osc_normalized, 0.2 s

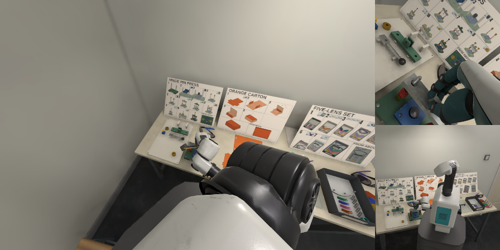R 281 -344 124, 9 -4 -100, 77 -63 9, 2, tips 15 38 124, 24 53 125, 7 55 125, -10 43 56, -22 41 51. Base. Head -41 51. Camera 46 -55 763, 47 -42 -78, -66 -75 0

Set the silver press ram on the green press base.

[0.000, 0.000, -0.064, 0.000, 0.000, 0.000, 1.00, 0.000, 0.000, 0.000, 0.000, 0.000, 0.000, 0.000, 0.000, 0.000, 0.000, 0.000, 0.000, 0.000, 0.000, 0.000, 0.000, 0.000, 0.000, 0.000, 0.000]
